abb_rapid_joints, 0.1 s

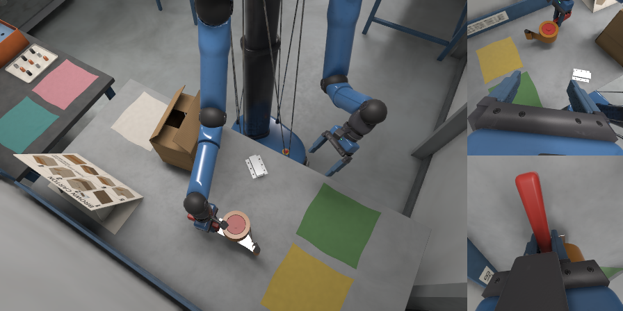R joints 23 28 63 9 -87 102, 594 -396 94, 14 11 -98, -82 57 -5, 26. L joints -8 18 114 38 -106 124, 532 18 327, 22 -63 -74, -98 -16 -15, 94. Torso joints 798. Base. Camera 865 -323 1239, -43 6 -90, 24 97 -5
T_ROB_R: MoveAbsJ [23.0,28.5,63.5,9.0,-87.1,101.7], vmax, fine, tool0;
T_ROB_R: g_MoveTo 26.3;
T_ROB_L: MoveAbsJ [-7.9,17.7,114.5,38.3,-105.9,123.9], vmax, fine, tool0;
T_ROB_L: g_MoveTo 93.8;
Set_torso [797.9];
Set_base [0.0,0.0,0.0];

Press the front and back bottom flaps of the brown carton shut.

T_ROB_R: MoveAbsJ [22.7,24.9,70.4,8.1,-84.6,101.6], vmax, fine, tool0;
T_ROB_R: g_MoveTo 0.4;
T_ROB_L: MoveAbsJ [-8.2,17.0,115.7,38.0,-106.0,125.4], vmax, fine, tool0;
Set_base [-0.1,0.0,0.0];
